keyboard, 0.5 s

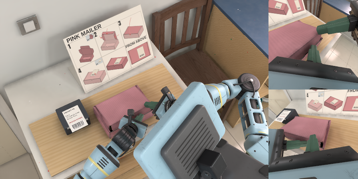R 91 1219 688, -70 58 42, 52 0 86, 0. L 62 1263 651, 36 54 76, 91 0 -42, 0. Base. Camera 1355, 2 85 53, 100 -3 0

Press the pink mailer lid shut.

R> a4 f43 s2 L> a4 r40 s26
